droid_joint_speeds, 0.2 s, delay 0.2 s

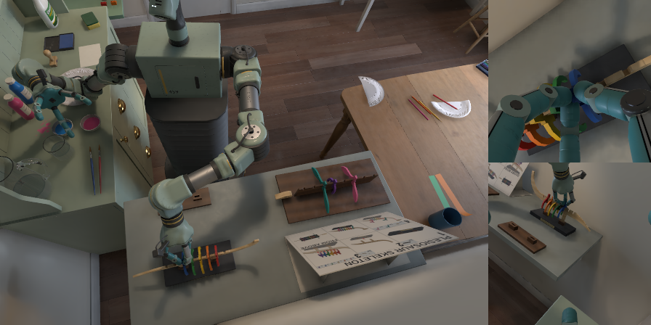R joints -19 40 79 137 -81 91 -127, 266 -362 260, 74 67 -7, 65 -74 -18, 142, tips 0 -82 147, 71 41 147, -71 41 147. L joints 100 7 -100 71 -143 90 -37, 700 19 135, 61 11 -79, 17 -99 0, 3, tips 0 13 146, 3 -4 145, -8 -4 144. Torso joints 375. Base. Camera 796 158 1017, -43 6 -90, 3 100 5

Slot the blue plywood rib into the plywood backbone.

[0.00, 0.00, 0.00, 0.00, 0.00, 0.00, 0.00, 0.00, 0.000, 0.000, 0.000, 0.000, 0.000, 0.000, 0.000, 0.000, 0.000, 0.00, 0.00, 0.00, -0.01, 0.00, 0.00, 0.00, 1.00, 0.000, 0.000, 0.000, 0.000, 0.000, 0.000, 0.000, 0.000, 0.000, 0.000, 0.000, 0.000, 0.00]
